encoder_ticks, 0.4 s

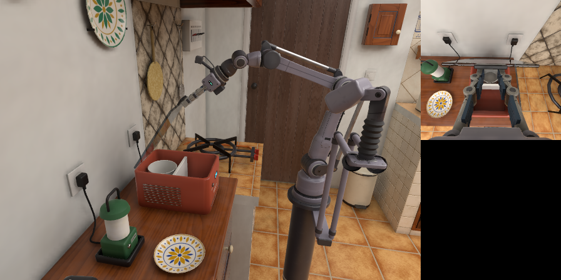R joints -15 -11 70 -17 42 22, 483 79 417, 77 0 -64, 0 -100 0, 26. Camera 202 1024 674, 19 -90 -39, -98 -21 0
1880,1921,2847,1854,2525,2303,26

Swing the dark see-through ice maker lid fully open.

1914,2104,2798,1859,2464,2276,26
